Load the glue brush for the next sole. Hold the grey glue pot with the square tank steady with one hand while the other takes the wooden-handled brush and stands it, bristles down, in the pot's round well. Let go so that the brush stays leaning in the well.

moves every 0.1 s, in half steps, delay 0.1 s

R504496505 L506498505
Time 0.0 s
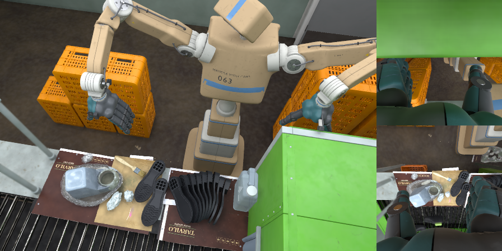C560 R415765413501600500599500485156t500404681i543593684m514593684r486593684l457593684e432674491 L637759406500600499401500515157t500597680i543407683m514407683r486407683l457407683e704689456

E510500
E535500
E569499
E597499
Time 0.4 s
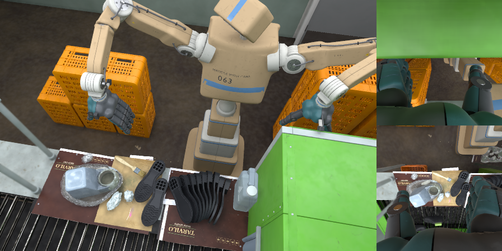C560 R415765413501600501599499485156t500404681i543593684m514593684r486593684l457593684e432674490 L637759406500600499401500515157t500597680i543407683m514407683r486407683l457407683e704689456

E608499
E599499
R502496506 E571500
hold
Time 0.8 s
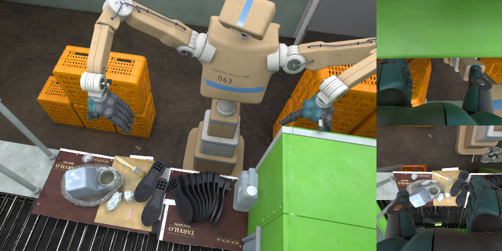C560 R415765413501600501599499485156t500404681i543593684m514593684r486593684l457593684e432674490 L637759406500600499401500515157t500597680i543407683m514407683r486407683l457407683e704688456

hold
hold
hold
hold
hold
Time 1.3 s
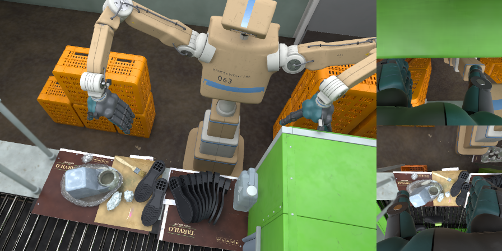C560 R415765413501600501599499485156t500404681i543593684m514593684r486593684l457593684e432674490 L637759406500600499401500515157t500597680i543407683m514407683r486407683l457407683e703688456

hold
L505496507
L500492506499498503500e503510497
L496486506497494503500e508520493
L489478506498490505500e509524488
L484470508496488508500e508526487
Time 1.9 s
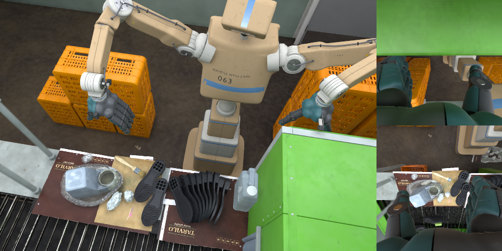C560 R415765413501600501599499485156t500404681i543593684m514593684r486593684l457593684e432674490 L636758406499600499401499513157t500597680i543407683m514407683r486407683l457407683e704690455

L480464509497486510500e508534480
L475460513497486510500e508540474
L473454514495484510500e506542464
L472450516495484510500e502544457
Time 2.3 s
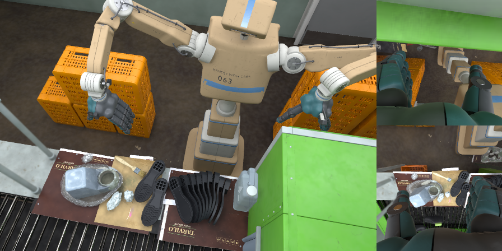C560 R415765413501600501599499485156t500404681i543593684m514593684r486593684l457593684e432674490 L630750407493600496400493503157t500597680i543407683m514407683r486407683l457407683e705695452

L473450520498486511500
L476450521497488510500
L478450523496488508500
L480454522496490506500
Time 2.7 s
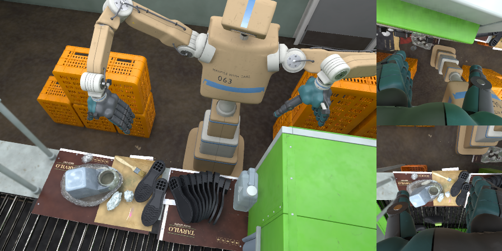C560 R415765413501600501599500485156t500404681i543593684m514593684r486593684l457593684e432674490 L623740410487599491401487493157t500597680i543407683m514407683r486407683l457407683e705701445

L486460522498490505500
L490466520497492503500
L492470520497494503500
L495476517498496501500
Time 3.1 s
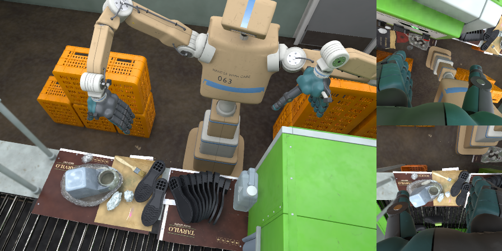C560 R415765413501600501599500485156t500404681i543593684m514593684r486593684l457593684e432674490 L619731414485598486403483486157t500597680i543407683m514407683r486407683l457407683e702704434

L500482511498498501500
L502490506
hold
hold
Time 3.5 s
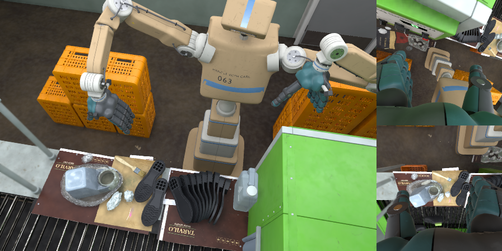C560 R415766413501600501599499485156t500404681i543593684m514593684r486593684l457593684e432674490 L618727416485598484403482484157t500597680i543407683m514407683r486407683l457407683e699704428

hold
hold
hold
hold
L506498504
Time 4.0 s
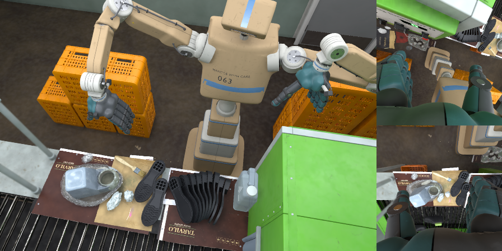C560 R415765413501600501599499485156t500404681i543593684m514593684r486593684l457593684e432674491 L618727416485598484403482484157t500597680i543407683m514407683r486407683l457407683e699704428

L508496506
hold
hold
hold
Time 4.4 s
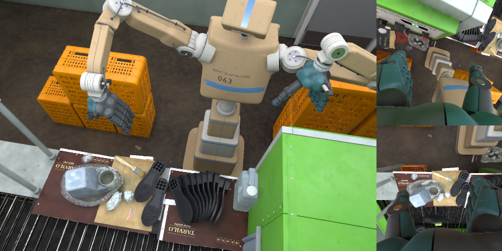C560 R415765413501600501599499485156t500404681i543593684m514593684r486593684l457593684e432674491 L618727417485598484403482484157t500597680i543407683m514407683r486407683l457407683e700703430

hold
R503496503
R508500499495502498500
R516506490489506493500
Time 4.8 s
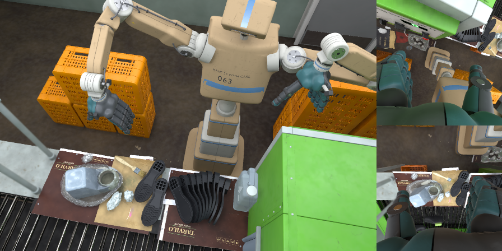C560 R415766413501600500599499485156t500404681i543593684m514593684r486593684l457593684e432674490 L618727416485598484403482484157t500597680i543407683m514407683r486407683l457407683e700703430

R526512478482510485500
R534516465477516478500 L504498505
R540516452472522474500
R544512440465528468500
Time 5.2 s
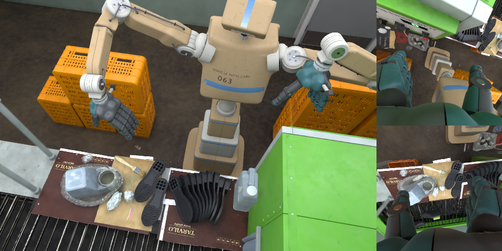C560 R421769405512598486596485477156t500404681i543593684m514593684r486593684l457593684e430677492 L618727417485598484403482484157t500597680i543407683m514407683r486407683l457407683e700703430

R546506433459532463500
R542498426457540456500
R533486420455548452500
R519476421456554448500e473564526
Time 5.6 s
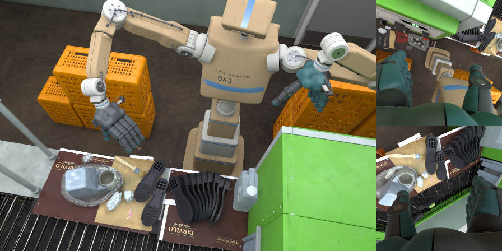C560 R430770388530583454578451462156t500404681i543593684m514593684r486593684l457593684e425687496 L618727417485598484403482484157t500597680i543407683m514407683r486407683l457407683e700703430

R504468427457558443500e475576530
R481466435460564440500
R460470448463568439500
R442480463467570437500
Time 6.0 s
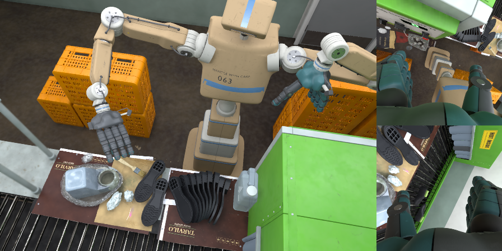C560 R428764371529552419529415456156t500404681i543593684m514593684r486593684l457593684e420701502 L618727417485598484403482484157t500597680i543407683m514407683r486407683l457407683e700703430

R428494481474570437500
R420510496480570437500
R417528512485568440500
R423544527490566442500
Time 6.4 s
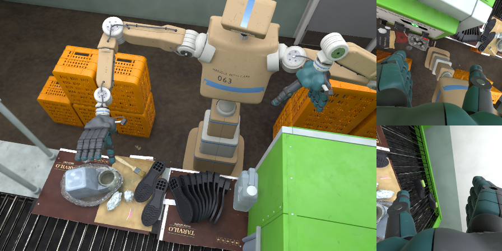C560 R412765366501529404468410472156t500404681i543593684m514593684r486593684l457593684e417718508 L618727417485598484403482484157t500597680i543407683m514407683r486407683l457407683e700703430

R434556536493560445500
R447564542497554450500
R459566546501548455500
R472564546503540461500
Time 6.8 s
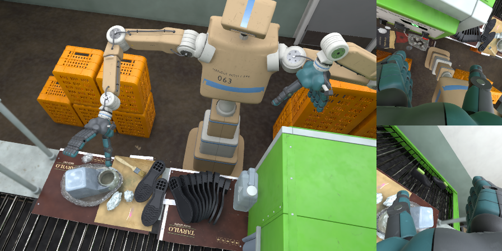C560 R397778372472531409428431498156t500404681i543593684m514593684r486593684l457593684e419734512 L618727417485598484403482484157t500597680i543407683m514407683r486407683l457407683e700703431

R482556540504532469500
R489546534505526477500
R496530525503518484500
R502514516503510490500
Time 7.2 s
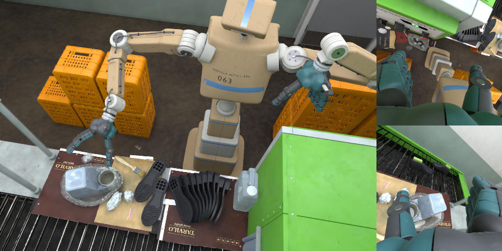C560 R393790379460541418416448515156t500404681i543593684m514593684r486593684l457593684e421743515 L618727417485598484403482484157t500597680i543407683m514407683r486407683l457407683e700703430

R503502509
hold
R501496504
hold
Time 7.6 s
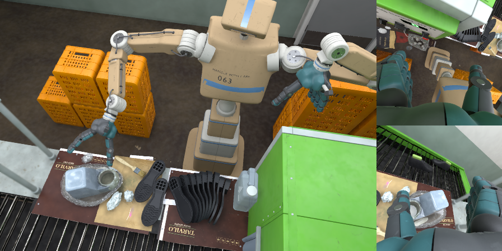C560 R393792380459543419415450517156t500404681i543593684m514593684r486593684l457593684e421744515 L618727417485598484403482484157t500597680i543407683m514407683r486407683l457407683e700703430

Rt500502500i500497500m500497500r500497500l500497500 L504496501
R503496501499506496500t500505500i500495500m500495500r500495500l500495500 L494482489496502506500
R503498501497512492500 L483466476492504513500
R502500499497516491500t500504500i500496500m500496500r500496500l500496500 L472448463490506520500
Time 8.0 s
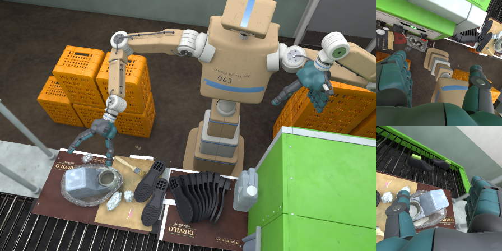C560 R393792380458543420414452519156t500407681i543589684m514589684r486589684l457589684e421745515 L617724415482597483403479485157t500597680i543407683m514407683r486407683l457407683e699704428

R500502500498520488500t500501500i500499500m500499500r500499500l500499500 L465434455489506523500
R499504496498526484500t500506502i500497501m500497501r500497501l500497501 L460428453488508526500
R498504494498528482500t500500499i500501500m500501500r500501500l500501500 L455424452488508527500
R496504495497526484500t500505501i500498500m500498500r500498500l500498500 L454420455488508527500
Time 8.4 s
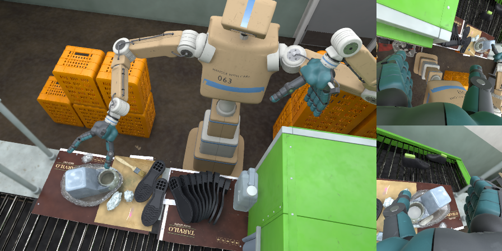C560 R392794379450547427414462534150t500410681i543587684m514587684r486587684l457587684e423753511 L608711405465591477408462492157t500597680i543407683m514407683r486407683l457407683e692706417

R495504498498526484500t500508503i500497501m500497501r500497501l500497501 L453418457488506527500
R494506496498526484500t500499499i500500499m500500499r500500499l500500499 L454420459490506527500
R493506492498526484500 L452420460493506528500
R492508490498526482500i500502499m500502499r500502499l500502499 L447422459495506527500
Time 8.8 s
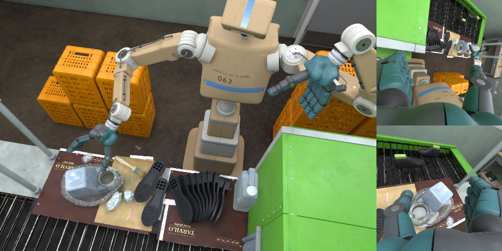C560 R390796378443552437418473551145t500414682i543585684m514585684r486585684l457585684e425762504 L597693395447581475416445500157t500597680i543407683m514407683r486407683l457407683e681706405

R490508491500526481500 L446424460494504525500
R490510491500526483500 L440426462496504525500
R490510489500526483500 L436428463497504522500
R490512489500526483500 L432430465501502521500
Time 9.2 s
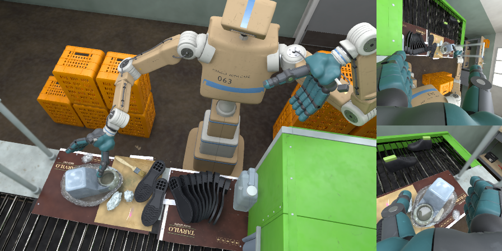C560 R387799375440560448427484566150t500411681i543587683m514587683r486587683l457587683e428769494 L584677386433570476427431504157t500597680i543407683m514407683r486407683l457407683e666705394

R490514489500526483500 L427436467503500520500
R492514490500528483500 L421444469502498518500
R494514489500526483500 L417450470503498516500
R496516489502526482500 L414456473505496515500
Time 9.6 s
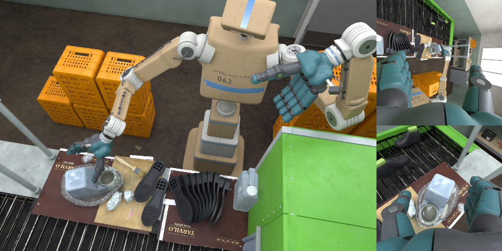C560 R384803372440569460440493580151t500410680i543587683m514587683r486587683l457587683e432774482 L566665378425562479436423502157t500597680i543407683m514407683r486407683l457407683e646701386

R495520491502526482500 L408466475507494513500
R499520492503526484500 L405476476508494510500
R499520492503526484500 L403484479508492510500
R502518493503526484500 L406494480507490508500
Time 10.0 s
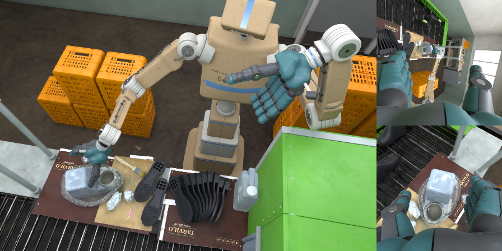C560 R383809370443578473456499590151t500410680i543587683m514587683r486587683l457587683e435775470 L545659372421558481441419495157t500597680i543407683m514407683r486407683l457407683e625698384

R504518494504524486500 L409502483508488506500
R506514498504520488500 L419508486508488504500
R506512498503516490500 L435510489506488504500
R506506500502512493500 L453510493504490505500
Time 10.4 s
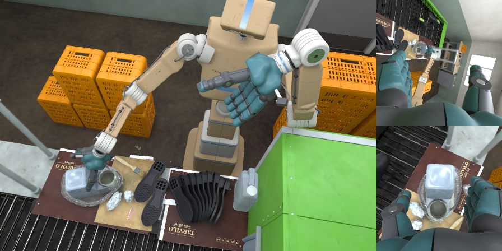C560 R382814368448584484471500596151t500410680i543587683m514587683r486587683l457587683e439774459 L526660368421558479444418485157t500597680i543407683m514407683r486407683l457407683e606699385

R507504502502508495500 L469508496501492504500
R505500502501504497500 L487502498501496502500
R505496502500502500500
R503494503
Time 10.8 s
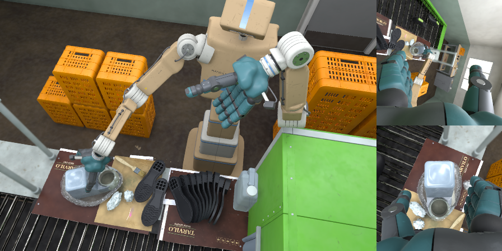C560 R383815368450586488477500597151t500410680i543587683m514587683r486587683l457587683e440773455 L519662367421557476446418482157t500597680i543407683m514407683r486407683l457407683e599701386

hold
hold
hold
R501494504
R504490505 L503496503
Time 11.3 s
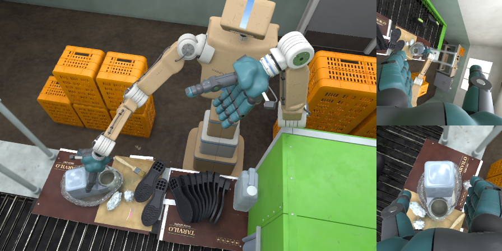C560 R383815368450586488477500597151t500410680i543587683m514587683r486587683l457587683e440773455 L519662367421557476446418482157t500597680i543407683m514407683r486407683l457407683e599701386

R504490505
L504496505
hold
hold
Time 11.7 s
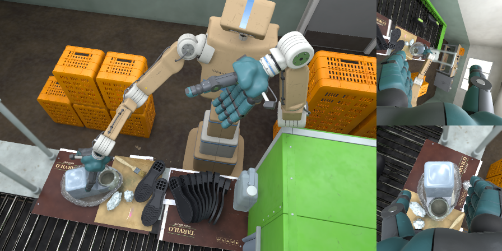C560 R383815368450586488477500597151t500410680i543587683m514587683r486587683l457587683e440773456 L519662367421557476446418482157t500597680i543407683m514407683r486407683l457407683e599701386

R496510501t500503500i500497500m500497500r500497500l500497500
R487528498t500504502i500498501m500498501r500498501l500498501
R478546497t500502500i500498500m500498500r500498500l500498500
R471554495t500503501i500498500m500498500r500498500l500498500
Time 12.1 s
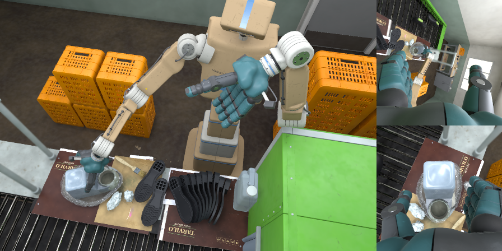C560 R381819368450586488477500597147t500413681i543585684m514585684r486585684l457585684e441773455 L519662367421557476446418482157t500597680i543407683m514407683r486407683l457407683e599701386

R468560494t500508502i500496501m500496501r500496501l500496501
R470560494500498500500t500499500i500501500m500501500r500501500l500501500
R473550497t500504501i500498501m500498501r500498501l500498501
R478538499t500497498i500501499m500501499r500501499l500501499
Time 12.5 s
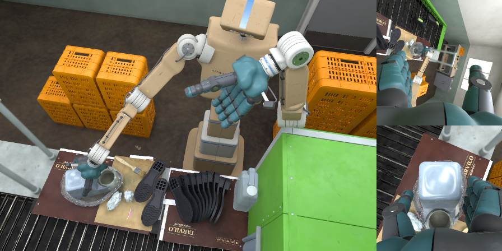C560 R373833365451586489476499597142t500416682i543583684m514583684r486583684l457583684e444773449 L519662367421557476446418482157t500597680i543407683m514407683r486407683l457407683e599701386

R485528501t500501500i500499500m500499500r500499500l500499500
R492518501t500504501i500498500m500498500r500498500l500498500
R498506505499500503500t500498499i500501500m500501500r500501500l500501500
hold
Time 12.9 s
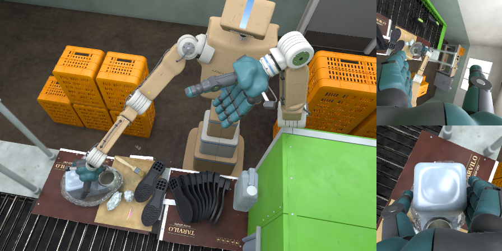C560 R369840364451586488476500597140t500417682i543582684m514582684r486582684l457582684e446770444 L519662367421557476446418482157t500597680i543407683m514407683r486407683l457407683e599701386

hold
hold
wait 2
R506492504
R506492506
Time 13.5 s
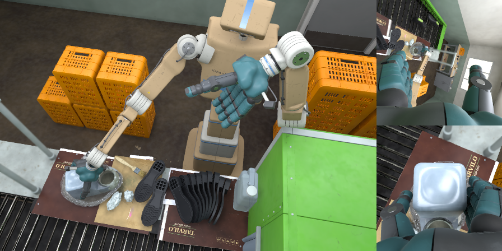C560 R369840365450586488476500597144t500414681i543584684m514584684r486584684l457584684e446770444 L519662367421557476446418482157t500597680i543407683m514407683r486407683l457407683e599701386

hold
hold
hold
Rt500505500i500495500m500495500r500495500l500495500
Rt500511500i500490500m500490500r500490500l500490500
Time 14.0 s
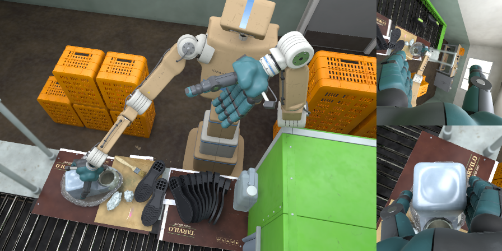C560 R369840365450586488476500597144t500414681i543584684m514584684r486584684l457584684e446771445 L519662367421557476446418482157t500597680i543407683m514407683r486407683l457407683e599701386

Rt500511500i500489500m500489500r500489500l500489500
Rt500511499i500490499m500490499r500490499l500490499
Rt500510499i500490499m500490499r500490499l500490499
Rt500511500i500489500m500489500r500489500l500489500
